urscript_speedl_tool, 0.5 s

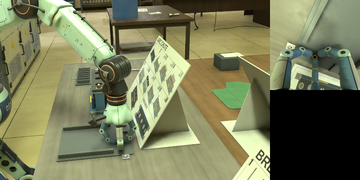R -65 526 849, 0 100 0, -12 0 99, 16, tips 0 -16 132, 14 8 133, -14 8 133. Base. Camera 530, -1 37 93, 100 3 0

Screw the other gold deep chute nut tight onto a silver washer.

speedl(in_tool([0.000, 0.000, 0.000, 0.00, 0.00, 0.00]), a=5)
rq_move(255)
set_thumb([0.000, 0.013, -0.009])
set_index([-0.018, -0.011, -0.012])
set_middle([0.018, -0.012, -0.012])
set_base([0.000, 0.000, 0.000])
